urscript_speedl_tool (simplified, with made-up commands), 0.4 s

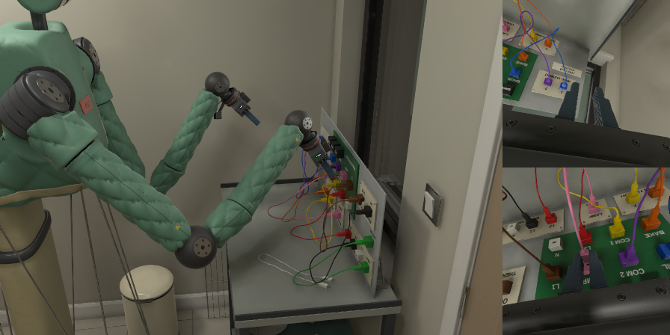R 245 725 1450, 53 85 5, -10 0 99, 10. L 1 647 1745, 64 74 21, -31 0 95, 24. Base. Camera 983, -1 44 90, 100 2 0

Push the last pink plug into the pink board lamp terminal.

right: speedl(in_tool([-0.015, 0.000, 0.011, 0.00, -0.02, 0.00]), a=5)
right: rq_move(255)
left: speedl(in_tool([0.000, 0.000, 0.000, 0.00, 0.00, 0.00]), a=5)
left: rq_move(200)
set_base([0.000, 0.000, 0.000])
